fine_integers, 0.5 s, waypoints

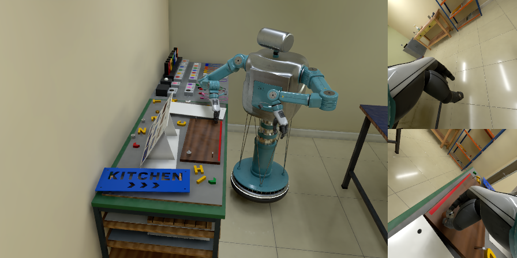R 434 -205 873, 0 0 -100, 78 62 0, 14, tips 16 27 124, 16 66 125, 6 45 63. L 468 226 936, 0 0 -100, -46 -89 0, 24, tips 16 -19 125, 15 -74 126, 7 -43 74. Base. Camera 1955 671 1820, -71 -49 -50, -58 82 2
43372,-20501,87334,13660,28286,1,1386,1616,2663,12432,1625,6635,12531,640,4462,6276,46753,22628,93648,30497,-7506,-22,2412,1553,-1944,12452,1528,-7382,12573,664,-4330,7397,0,0,0

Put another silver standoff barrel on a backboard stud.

43395,-20527,90937,13658,28272,8,2351,1570,2079,12434,1536,7386,12534,640,4362,7355,46754,22634,93657,30496,-7506,-19,2473,1562,-1935,12454,1529,-7381,12571,662,-4409,7340,-1,-2,0
